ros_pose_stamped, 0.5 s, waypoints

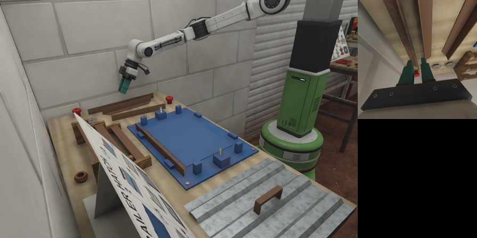R 953 -369 89, 50 0 -87, 0 100 1, 22. Base. Camera 1297 694 493, -47 -74 -48, -83 55 -4
pose: {position: {x: 0.9535, y: -0.3687, z: 0.0893}, orientation: {x: 0.003, y: 0.966, z: 0.003, w: 0.258}}
gripper: {position: 0.0218}
base: {forward: 0.0000, left: 0.0000, turn_left: 0.000}

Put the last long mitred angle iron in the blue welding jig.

pose: {position: {x: 0.9578, y: -0.3787, z: 0.0676}, orientation: {x: 0.011, y: 0.966, z: -0.004, w: 0.258}}
base: {forward: -0.0002, left: 0.0000, turn_left: 0.000}
